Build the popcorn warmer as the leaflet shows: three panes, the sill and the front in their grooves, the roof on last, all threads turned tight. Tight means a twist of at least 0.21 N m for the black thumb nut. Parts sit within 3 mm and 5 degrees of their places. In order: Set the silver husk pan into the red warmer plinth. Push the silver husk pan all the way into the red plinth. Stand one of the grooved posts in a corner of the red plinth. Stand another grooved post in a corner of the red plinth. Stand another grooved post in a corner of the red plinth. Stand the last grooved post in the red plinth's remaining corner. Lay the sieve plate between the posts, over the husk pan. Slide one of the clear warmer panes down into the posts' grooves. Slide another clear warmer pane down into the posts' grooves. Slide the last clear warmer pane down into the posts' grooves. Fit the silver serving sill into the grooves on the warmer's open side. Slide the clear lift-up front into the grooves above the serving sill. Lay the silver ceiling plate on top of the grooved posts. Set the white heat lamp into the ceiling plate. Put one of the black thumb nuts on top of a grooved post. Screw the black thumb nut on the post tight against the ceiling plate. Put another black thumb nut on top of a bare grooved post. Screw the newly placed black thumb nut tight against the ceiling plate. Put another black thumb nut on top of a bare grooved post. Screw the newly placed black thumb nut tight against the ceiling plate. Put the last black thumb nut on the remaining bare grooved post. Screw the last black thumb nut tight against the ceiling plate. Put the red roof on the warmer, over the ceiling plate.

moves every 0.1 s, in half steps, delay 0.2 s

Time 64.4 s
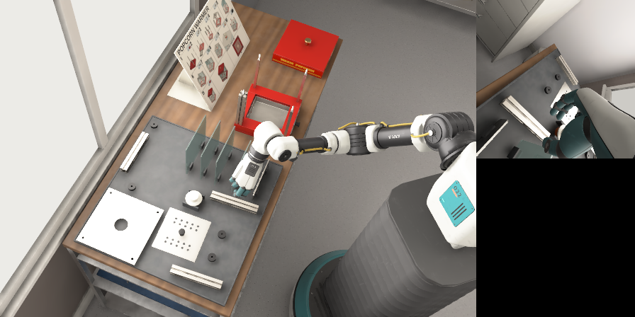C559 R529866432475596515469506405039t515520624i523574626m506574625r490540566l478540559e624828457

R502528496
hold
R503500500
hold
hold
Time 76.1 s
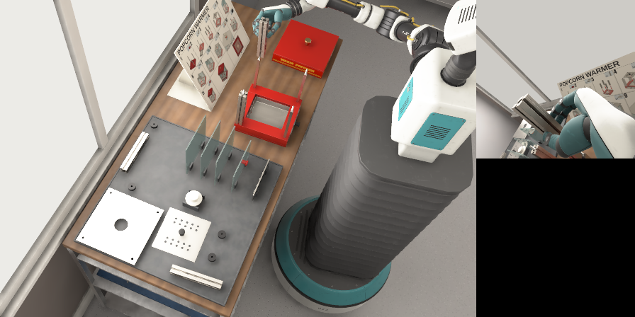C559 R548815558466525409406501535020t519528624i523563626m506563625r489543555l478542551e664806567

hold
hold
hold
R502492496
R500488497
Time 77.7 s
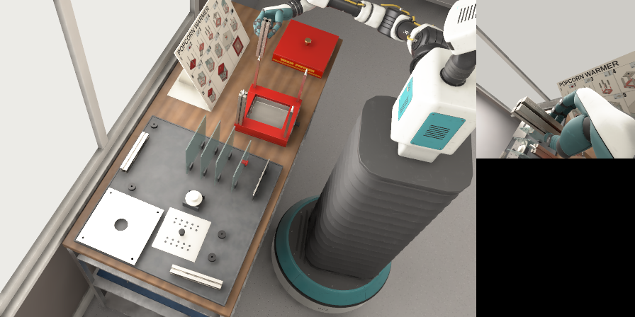C559 R549815558466526409406502535021t515528624i523562626m506564626r489543555l478542551e664806567

R500508497
R502508496
R502508496
R500508497
R501508499
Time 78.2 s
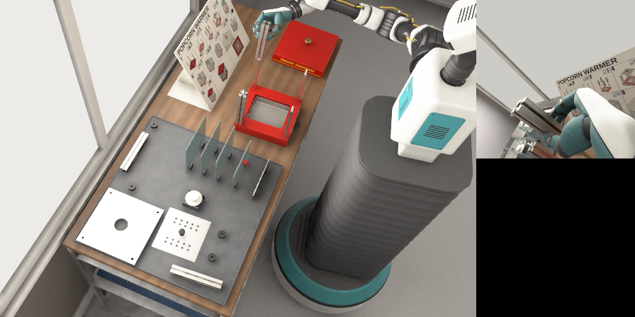C559 R549818558466526409406502535021t515528624i523562626m506564626r489543555l478542551e664807566

R501506499
R500506497
R500506497
R500504497
hold
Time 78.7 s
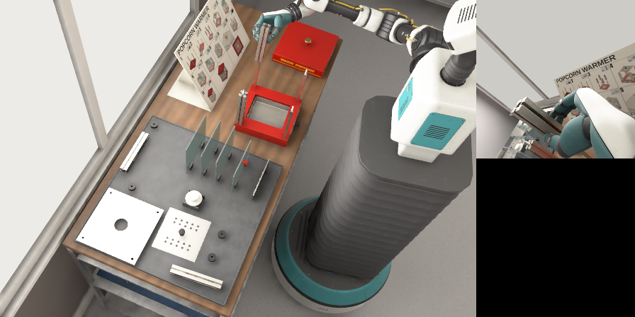C559 R549821558466526409406502535021t515528624i523562626m506564626r489543555l478542551e664809565

hold
hold
R500504497
R500514497
R500530500499502499500
R500544500496502498500
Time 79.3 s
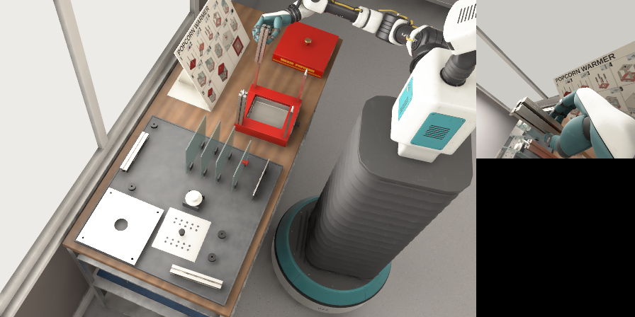C559 R549823559466526409406502535021t515528624i523562626m506564626r489543555l478542551e663810564

R500560500
R500572500499500499500
R500580500499500499500
R500582500t501524492
R500582497
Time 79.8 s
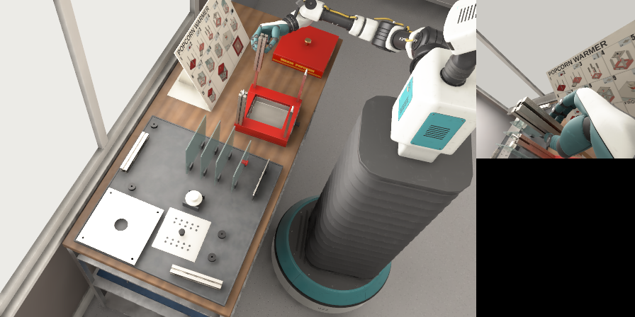C559 R549838559466524409407503536021t515528624i523562626m506564626r489543555l478542551e659817558

R501578499
R501564499
R501548499
R500528497
R503514497
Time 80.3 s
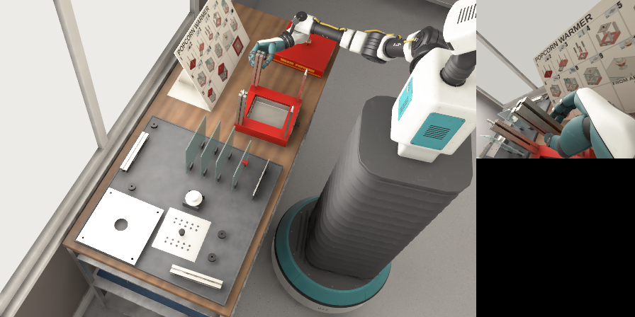C559 R548859559466523409407504536021t515528624i523562626m506564626r489543555l478542551e650822552

hold
hold
R500498497t501518495i499487496m500493498
Rt500506499i500496499m500498499
Rt500499500i500501500m500501500
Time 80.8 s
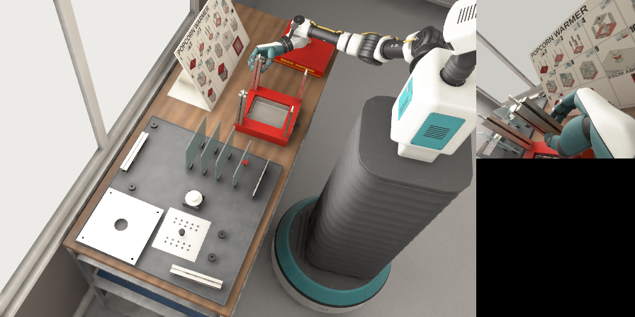C559 R548862559466524409407504536021t515527624i523562626m506564626r489543555l478542551e648822551

Rt500497500i499503500m500503500
Rt500496500i499505500m500505500
Rt500492499i500511499m500510499r500498504l501498503
R503496497t500495500i501509500m500507500l500499504
Rt500498500i501505500m500504500r500498507l500499504
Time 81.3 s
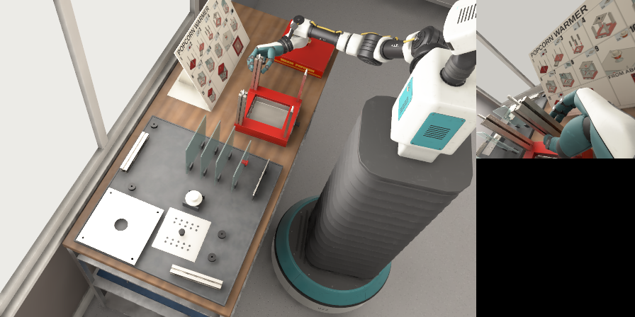C559 R548862559466524409407504536032t515522624i523569626m506570626r489543556l478542551e648822551

Rr500500504l500499502
Rr500500502l501498504
Rr500500502
Rl501499503
Rr500500502
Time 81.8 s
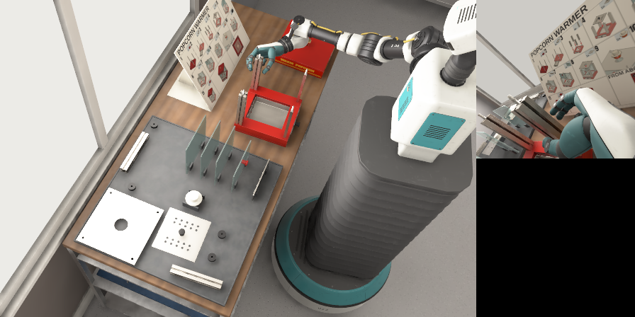C559 R549862559466524409407504536039t515520624i524574626m506574626r490541563l478539557e648822551

R500494497r500500502l501500502
R500490497
R502476496
R502458496r500499501
R499432490506498500500
R496410481513494502500
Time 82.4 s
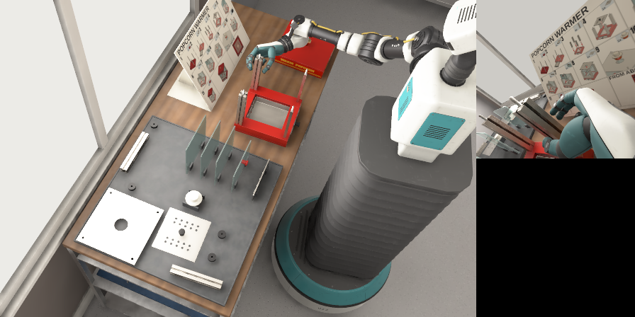C559 R548859559466524409407504536039t515520624i524574626m506574626r490541566l479539560e651822552

R490390469520488503500
R484386457527482505500
R482394446534478507500
R479412440539476507500
R478442439539476507500
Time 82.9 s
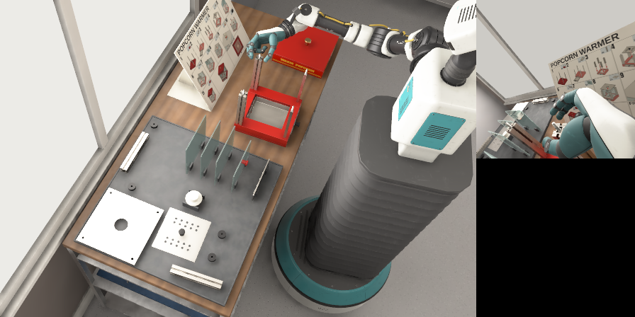C559 R546835553474538411404496526039t515520624i524574626m506574626r490540566l479539560e656817557

R479468443537478507500
R486490456527482505500
R492500471518488505500
R498502486510494502500
hold
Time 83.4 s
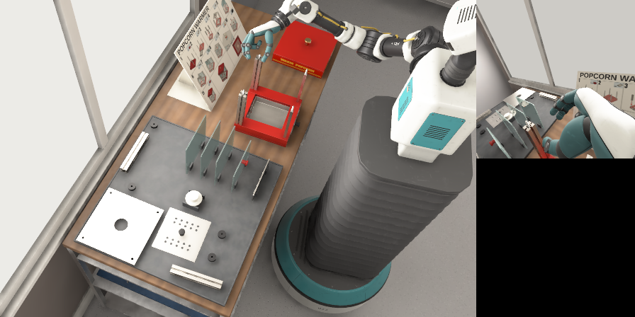C559 R542826540487563423401486505039t515520624i524574626m506574626r490540566l479539560e646821551

hold
hold
hold
R502496496
R503498494
R502498496
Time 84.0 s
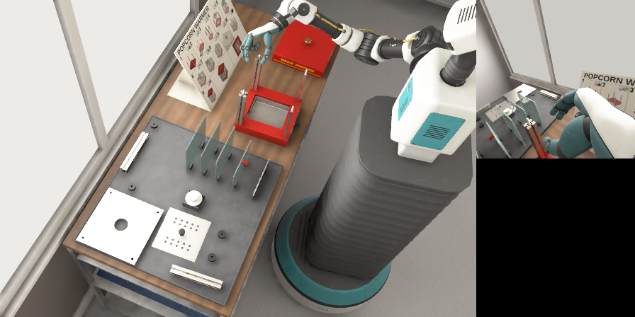C559 R542827539488565425401486503039t515520624i524574626m506574626r490540566l479539560e645821551

hold
hold
hold
B501502502
B503510509
B505521519
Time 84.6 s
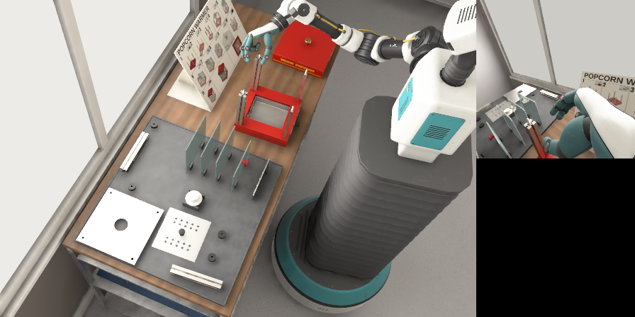C559 R542827539488565425401486503039t515520624i524574626m506574626r490540566l479539560e645821551

B508532529
B511541538
B512549546
B513556552
B514561556
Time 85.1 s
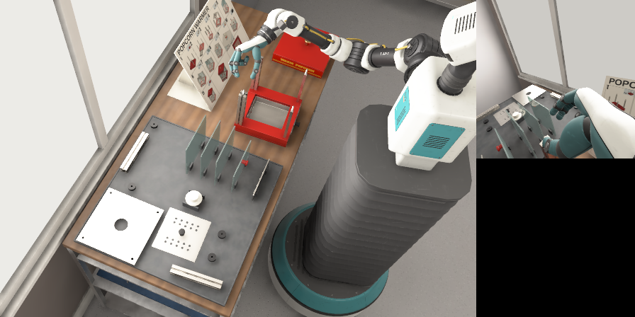C559 R527827512496565424401485493039t515520624i524574626m506574626r490540566l479539560e625822531

B515564559
B515564560
R504496499 B515563559
B514560556
B513556552
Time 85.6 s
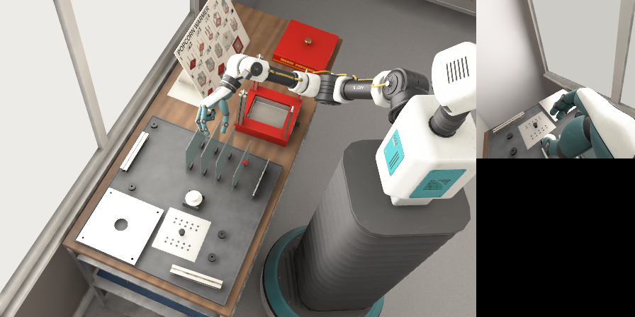C559 R503827450513565425405486472039t515520624i524574626m506574626r490540566l479539560e595821490

B511548545
B510540537
B508531529
B505520519
B502509509
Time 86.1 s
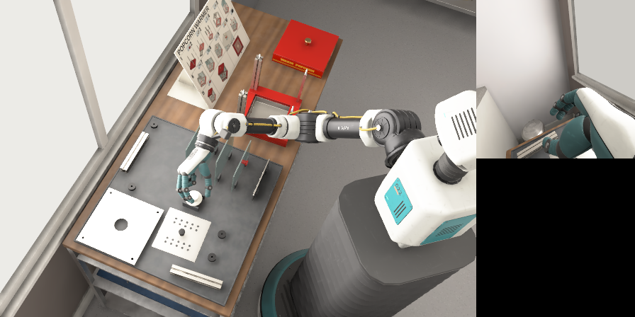C559 R494827398525565428411486456039t515520624i524574626m506574626r490540566l479539560e579821458

hold
hold
hold
hold
hold
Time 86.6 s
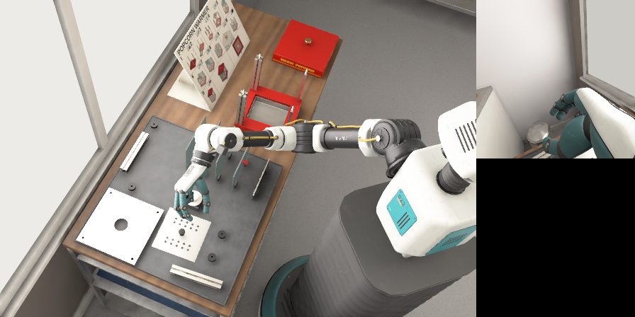C559 R494827393527565429412486454039t515520624i524574626m506574626r490540566l479539560e578821454

hold
hold
hold
R502504496503496503500
R502514487507492507500
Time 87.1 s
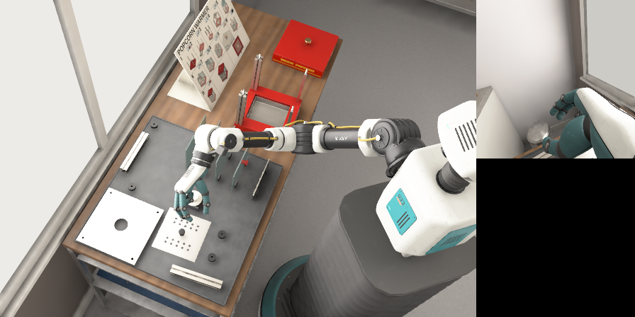C559 R494827391527565429412486454039t515520624i524574626m506574626r490540566l479539560e578821453

R501528475514488512500
R501542466521482516500
R501558460526476522500
R500568456529472525500
R500572453530470526500
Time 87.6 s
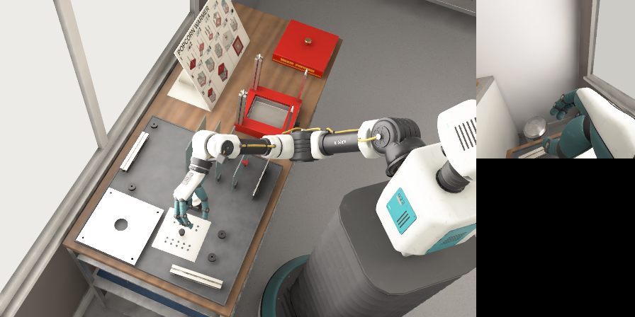C559 R494835387528575440420483443039t515520624i524574626m506574626r490540566l479539560e575825441

R501572452532470528500
R503574451532470528500
R501572452532470528500
R503574451533470529500
R503572453532470528500
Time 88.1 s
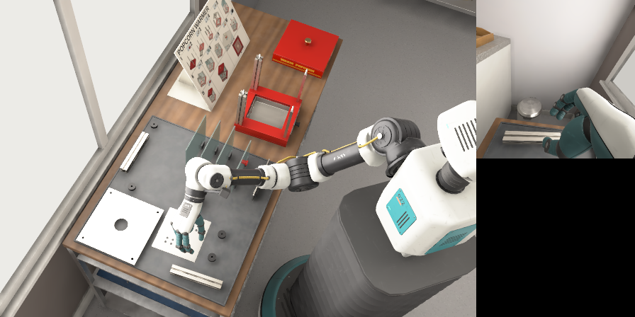C559 R493856376520593469442486419039t515520624i524574626m506574626r490540566l479539560e573829418

R504564458529474525500
R504552466523478522500
R502536476517484515500
R502522484511490509500
R502508493505496506500
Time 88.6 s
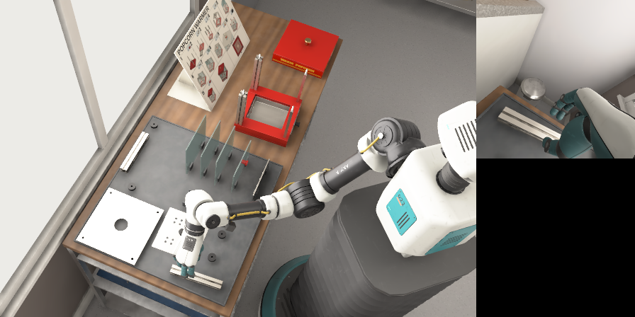C559 R493874366503600496465498406039t515520624i524574626m506574626r490540566l479539560e575828402

hold
hold
R503496497
hold
R503500497
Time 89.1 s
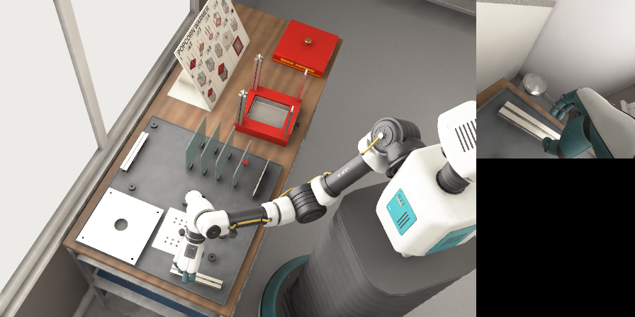C559 R492876365500600500468500405039t515520624i524574626m506574626r490540566l479539560e575828401

R501506499
R501518499
R501530499
R503538500
R503540500
R501532499
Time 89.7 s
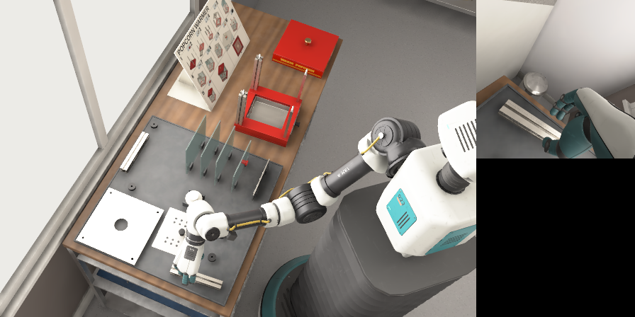C559 R492881365500600500468500405039t515520624i524574626m506574626r490540566l479539560e575828401

R501522499
R501512499
hold
hold
Rt500505500i500494500m500495500
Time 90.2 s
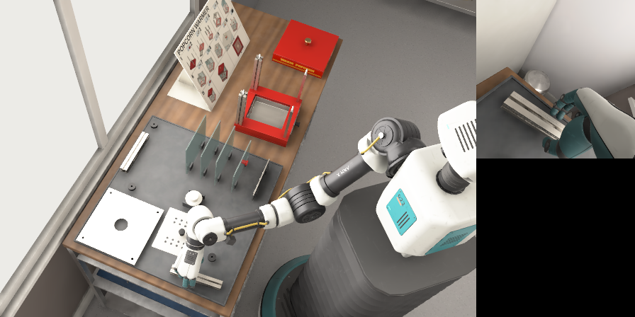C559 R492889365500600500468500405039t515520624i524574626m506574626r490540566l479539560e574828401

hold
Rt500505500i500494500m500494500
Rt500504500i500494500m500494500
Rt500504500i500494500m500494500
Rt500504500i500494500m500494500
